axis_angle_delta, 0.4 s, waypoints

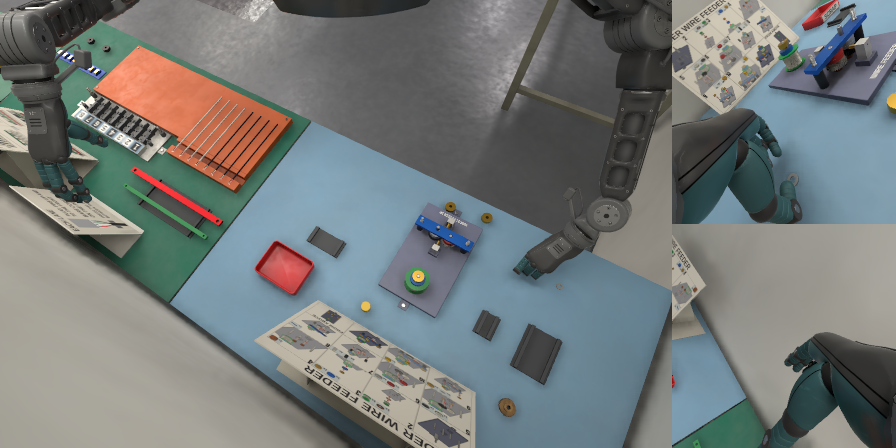R 405 -467 411, 0 0 -100, 100 0 0, 96, tips 15 -12 123, 21 106 124, 4 106 125, -13 107 122. L 436 430 15, 3 -4 -100, -59 81 -5, 21, tips 17 -22 107, 17 -72 108, 6 -44 74, -10 -40 66. Base. Camera 751 64 974, -40 -12 -91, -6 99 -10

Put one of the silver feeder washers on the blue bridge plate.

right position: 0.0 0.0 0.0
left position: 0.0 0.2 -0.4; rotation: 0.19 0.25 -0.95 0.6; gripper: 2.1; thumb: 0.0 0.0 0.0; index: 0.0 0.0 0.0; middle: -0.1 0.0 0.0; ring: 0.0 0.0 -0.1
base: 0.0 0.0 0.0
